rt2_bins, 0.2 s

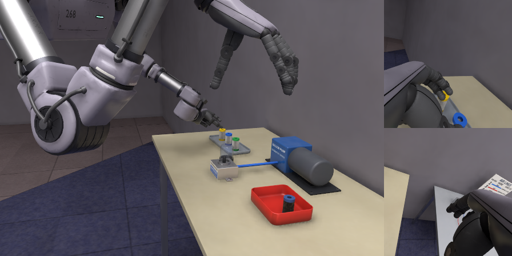R 505 -196 1279, 0 0 -100, 100 0 0, 96, tips 15 -12 123, 26 105 124, 5 106 125, -16 106 122, -40 102 103. L 299 672 964, 75 33 -57, 34 -94 -8, 50, tips 15 -14 124, 23 -79 125, 5 -80 125, -11 -40 66, -27 -38 59. Base. Camera 548 -719 1354, -25 93 -28, 96 27 1

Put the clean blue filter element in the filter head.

0 128 128 128 128 128 128 0 128 128 128 128 128 128 128 128 128 128 128 128 128 128 128 130 133 118 122 118 147 122 128 128 128 128 128 128 128 128 128 128 128 128 128 128 128 128 128 128
